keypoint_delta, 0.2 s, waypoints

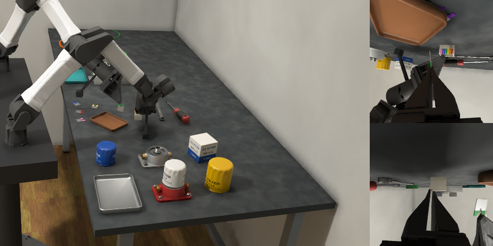R -67 812 1628, -15 49 86, -99 -9 -12, 4. L -159 768 1618, 80 57 -18, 8 20 98, 1. Camera 843, 6 46 89, 99 -12 0

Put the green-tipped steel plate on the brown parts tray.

R500500500496500499505500500 L492504499492503474491503484
